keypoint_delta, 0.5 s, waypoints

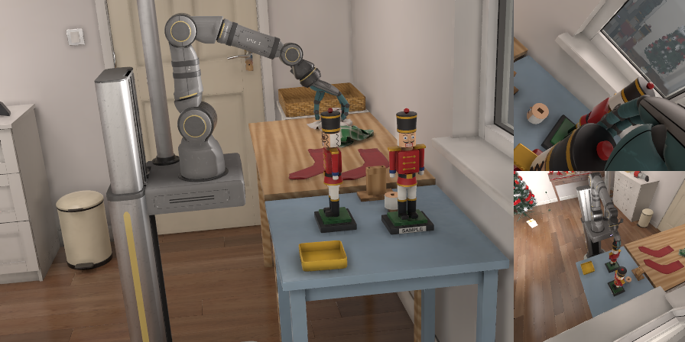R 178 478 1873, -1 100 0, 100 1 -5, 61, tips 13 3 104, 18 76 105, 3 77 106. Base. Camera 822, -2 32 95, 100 8 0

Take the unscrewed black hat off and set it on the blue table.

R501500499550501571455500431t500501500i500500500m500500500 B500500500
